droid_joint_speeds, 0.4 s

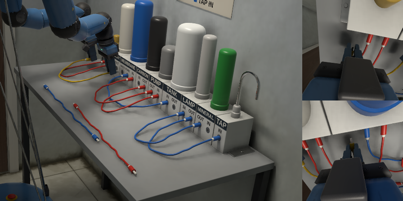R joints -41 23 65 -10 -77 42, 510 104 56, 25 -1 -97, 0 -100 1, 12. L joints 12 4 91 3 -80 -13, 511 297 55, 26 -1 -97, -1 -100 0, 12. Torso joints 737. Base. Camera -354 -1499 684, 52 77 -38, 85 -53 9

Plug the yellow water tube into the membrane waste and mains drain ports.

[0.01, 0.05, -0.12, 0.00, 0.06, 0.00, 1.00, 0.01, 0.04, -0.08, 0.00, 0.03, -0.01, 1.00, 0.000, 0.000, 0.000, 0.000]
